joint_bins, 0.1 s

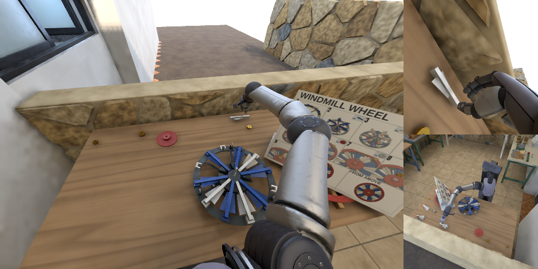R joints 116 59 47 56 -93 -49 13, 589 -532 85, -10 -28 -96, 95 -31 -1, 17, tips 13 24 105, 20 54 105, 6 54 105, -8 34 55. Torso joints 683. Base. Head -26 46. Camera 126 -39 537, 63 -30 -72, -43 -90 0

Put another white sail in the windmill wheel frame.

129 128 128 129 127 128 129 55 128 128 128 128 128 128 128 128 128 128 128 128 128 134 123 128 128 128
